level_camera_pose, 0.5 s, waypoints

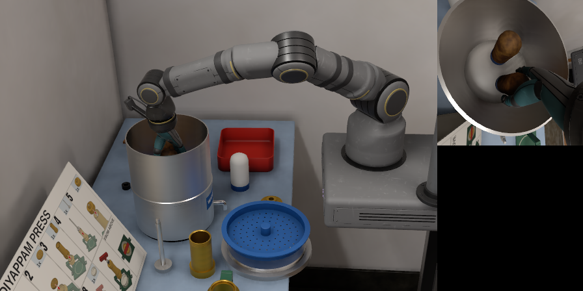R -177 842 1269, -38 87 -31, 67 49 55, 68, tips 13 32 104, 20 112 91, 4 115 97. Base. Camera 1780, -3 53 85, 100 5 0
R456711567462587469567549555068t500500500i500500500m500500500 B500500500

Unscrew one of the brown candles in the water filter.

R456711567462587469568549555040t502515495i498494506m500484509
